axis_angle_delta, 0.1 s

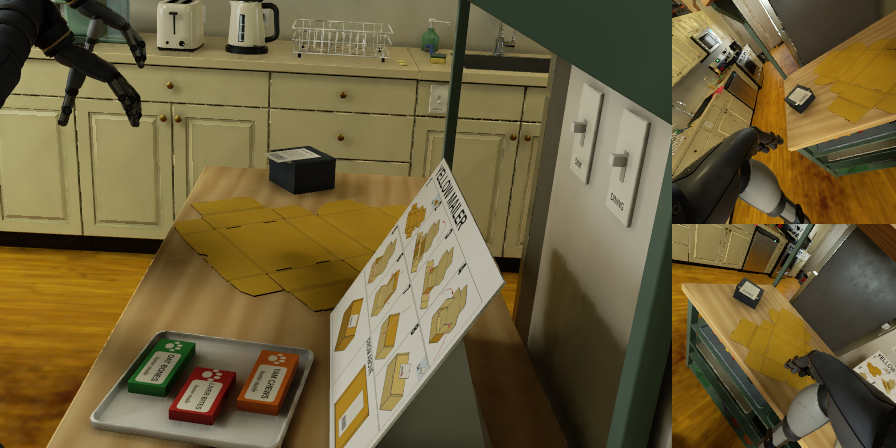R 483 -158 1091, 0 0 -100, 100 0 0, 96, tips 15 -12 123, 21 106 124, 4 106 125, -13 107 122, -28 104 102. L 530 204 1128, 0 0 -100, -100 0 0, 96, tips 15 12 123, 21 -106 124, 4 -106 125, -13 -107 122, -28 -104 102. Base. Camera 435 -1556 1425, 31 88 -35, 95 -32 5

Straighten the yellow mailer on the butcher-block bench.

right position: 0.1 -0.1 -0.1; rotation: 0.71 0.67 0.22 0.1
left position: 0.1 -0.1 0.0; rotation: 0.76 0.65 -0.03 0.1
base: 5.6 -0.3 -6.1
